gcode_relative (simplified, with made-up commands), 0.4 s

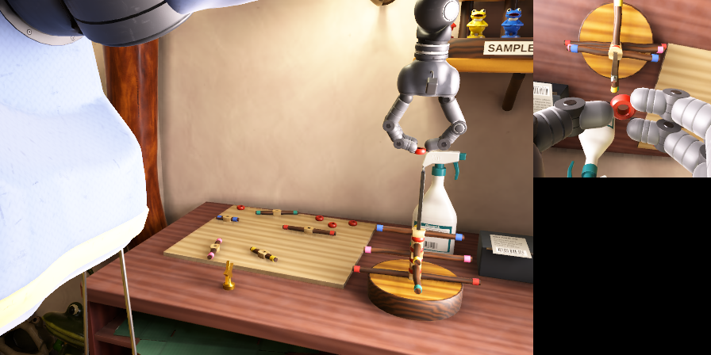R 663 -452 318, 11 5 -99, -17 99 3, 13, tips 0 -19 158, 15 16 160, -15 16 160. Base. Camera -331 -591 524, 87 42 -27, 43 -90 0

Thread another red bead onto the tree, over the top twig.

G91 G1 X-6.0 Y-4.7 Z0.7 A0.3 B0.1 C0.5 S9.4
